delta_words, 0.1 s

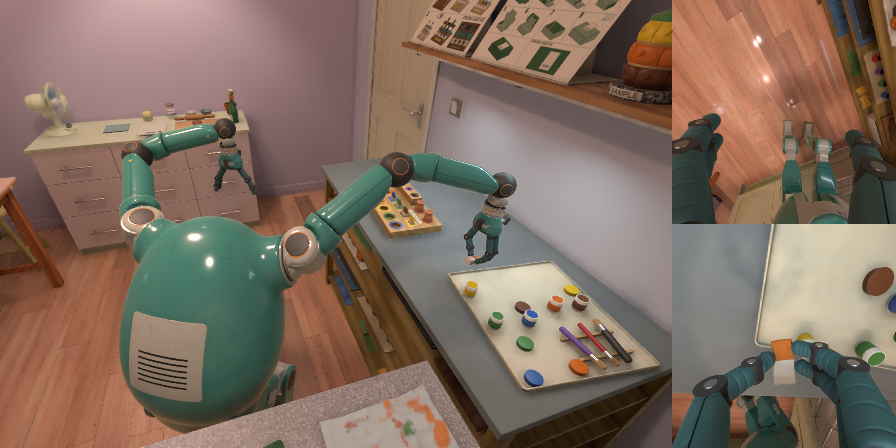R 436 680 827, -10 99 -9, 45 -4 -89, 18, tips 0 -18 145, 12 16 146, -12 18 146. L -378 647 1178, 0 100 0, 98 0 -21, 126, tips 0 75 145, 12 -74 147, -12 -74 147. Base. Camera 796, 1 56 83, 100 -1 0

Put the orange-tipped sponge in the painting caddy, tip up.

R down 1 tipaway 0 close 2t500501500i500499499m500499500 L right 0 B500500500
